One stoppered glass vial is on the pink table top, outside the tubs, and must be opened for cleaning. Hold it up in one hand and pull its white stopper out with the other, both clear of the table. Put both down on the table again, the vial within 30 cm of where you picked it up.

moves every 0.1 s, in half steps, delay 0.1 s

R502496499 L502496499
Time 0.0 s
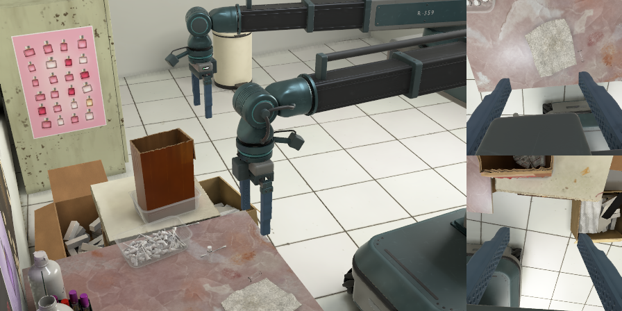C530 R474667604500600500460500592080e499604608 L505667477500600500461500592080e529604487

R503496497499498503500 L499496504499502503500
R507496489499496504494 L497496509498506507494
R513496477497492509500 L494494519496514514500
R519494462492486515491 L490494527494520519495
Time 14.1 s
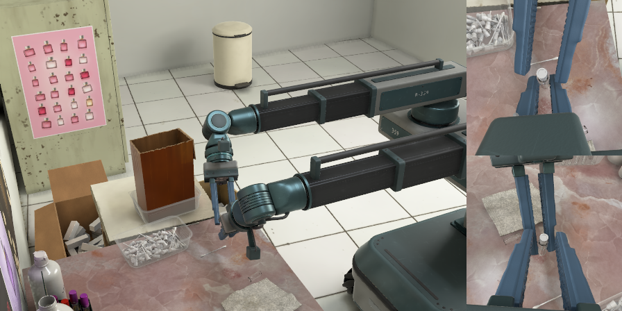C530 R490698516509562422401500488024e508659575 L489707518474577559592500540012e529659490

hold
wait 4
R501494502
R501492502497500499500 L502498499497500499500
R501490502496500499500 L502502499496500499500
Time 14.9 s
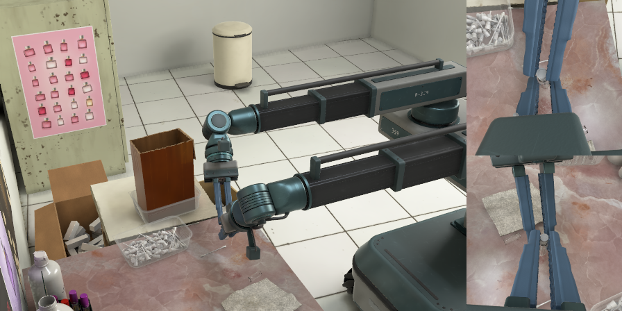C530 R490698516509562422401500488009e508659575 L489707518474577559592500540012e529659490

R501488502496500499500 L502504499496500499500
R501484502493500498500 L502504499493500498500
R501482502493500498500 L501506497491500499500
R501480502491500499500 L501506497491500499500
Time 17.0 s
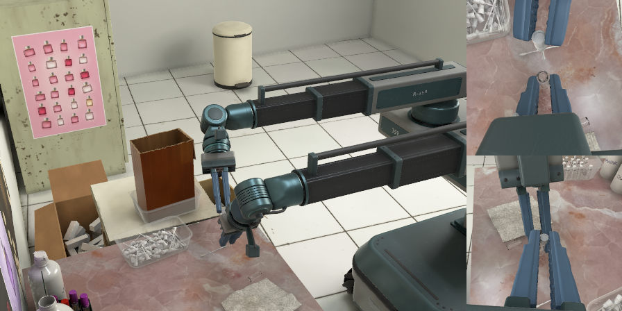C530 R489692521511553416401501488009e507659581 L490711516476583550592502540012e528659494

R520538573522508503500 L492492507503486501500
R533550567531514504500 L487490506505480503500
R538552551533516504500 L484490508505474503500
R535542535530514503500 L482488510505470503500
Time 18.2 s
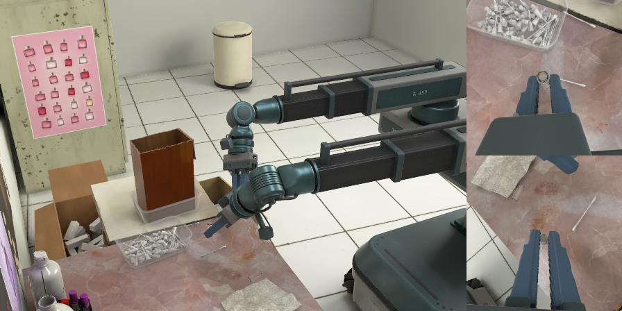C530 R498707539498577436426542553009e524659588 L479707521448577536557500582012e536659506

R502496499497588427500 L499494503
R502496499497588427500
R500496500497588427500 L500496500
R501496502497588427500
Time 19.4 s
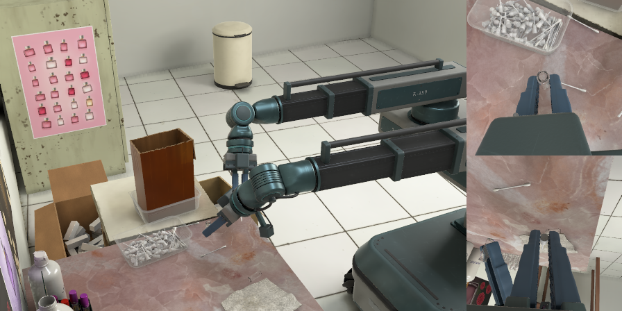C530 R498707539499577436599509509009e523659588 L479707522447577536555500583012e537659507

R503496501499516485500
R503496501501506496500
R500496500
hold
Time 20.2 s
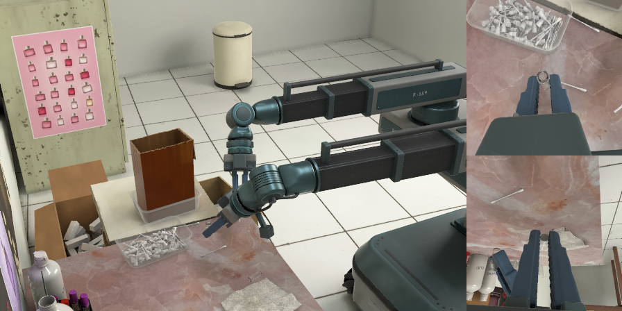C530 R498709539499577437600500498009e523659587 L479708521447577536555500583012e537659507

R500550500e499544496 L501550502e495544504
R501556502e498546494 L501556502e493546504
R502554499e499546496 L502554499e497546503
R502550499e499546498 L502550499e498546501
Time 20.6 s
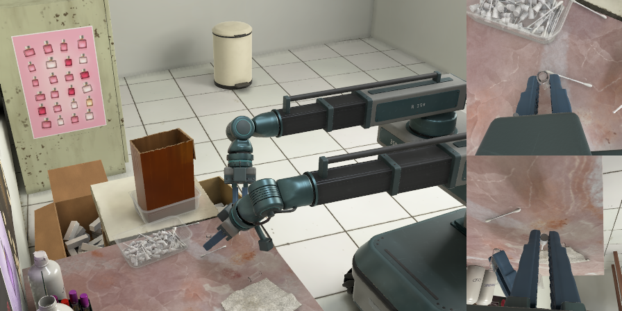C530 R498719539499578438600500498009e523668587 L479719522448578535555500583012e536668507

R500546500e500546500 L502548499e500546500
R501540502e499546504 L500540500e504546499
R503526501e500536506 L500526500e506536498
hold
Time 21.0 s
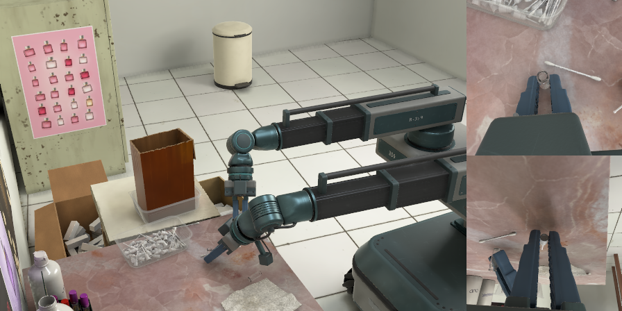C530 R498728539499578437600500498009e523678587 L479728522447577535555500583012e536678507

R500496500
hold
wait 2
R502496499500500500515 L503496501500500500518
hold
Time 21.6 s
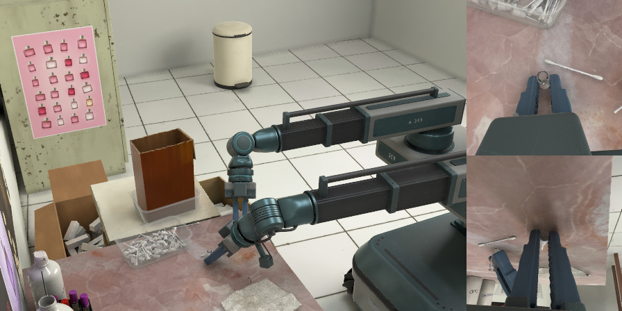C530 R498729539499577436600500498009e523680588 L479729522447577536555500583012e537680507

hold
hold
hold
L500496500
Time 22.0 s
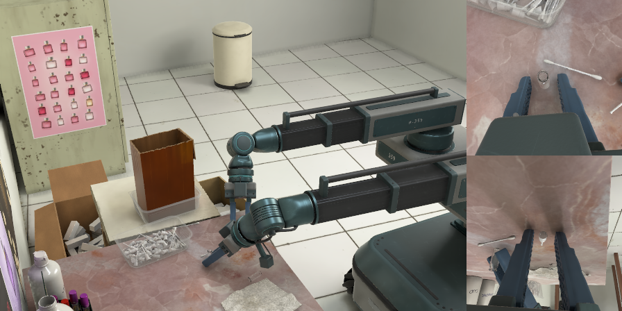C530 R499729539499577436600500498024e523680587 L479729522447577536555500583030e537680507

R501494504498500501500 L503494497501500502500
R501488510494500500500 L509488495502500506500
R502476525487500500500 L521476487506500511500
R502462544477500501500 L537462477513500519500
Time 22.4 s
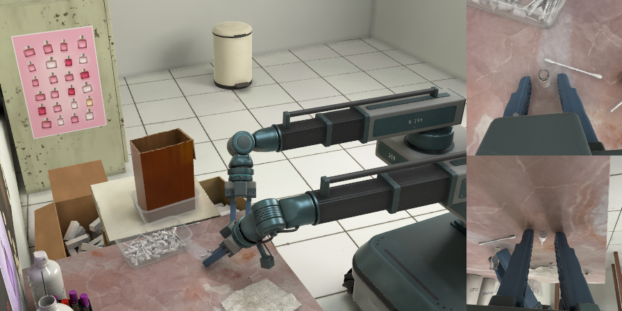C530 R499728540499575434600500498024e524680591 L480727521445575536555500583030e540680505

R502452563471500501521 L554450465516500524516
R502448577469500502500 L566446457517500526500
R504452575473500501531 L562450458514500523525
R504464556481500500500 L547464470509500516500
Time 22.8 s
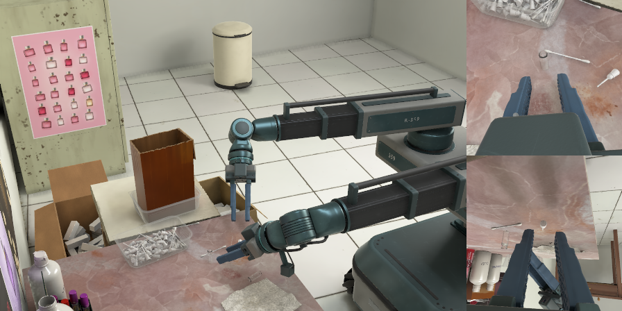C530 R499718554498561420600500498025e525680611 L491718513433560544555500583037e559680495

R501480534490500501500 L528478482507500508500
R501490515 L512490492
hold
hold
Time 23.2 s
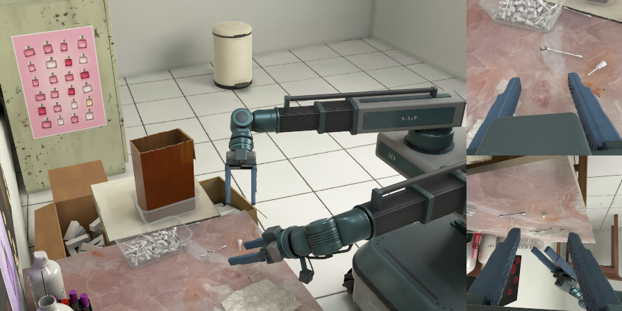C530 R499715560498555417600500498055e526680616 L496715510430555546555500583055e563680492

hold
hold
hold
hold
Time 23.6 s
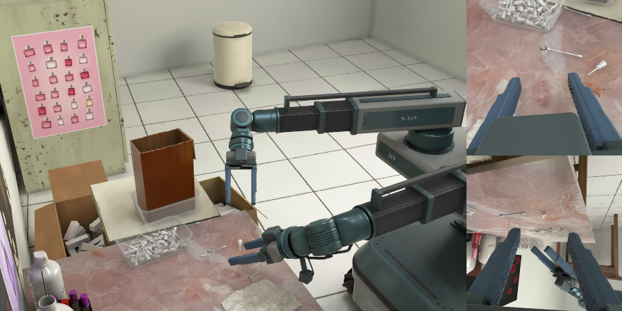C530 R499715560498555417600500498055e526680616 L496715510430555546555500583055e563680492

hold
L502496499
hold
hold
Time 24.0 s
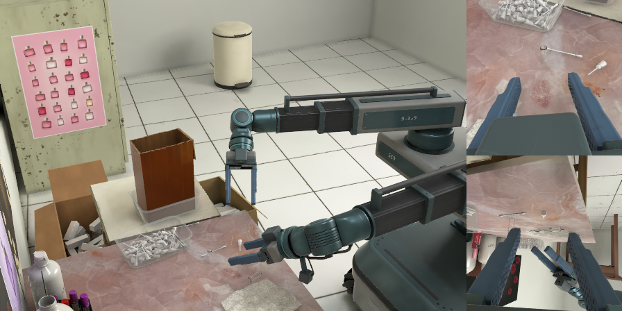C530 R499715560498555417600500498055e526680616 L496715510430555546555500583055e563680492

done
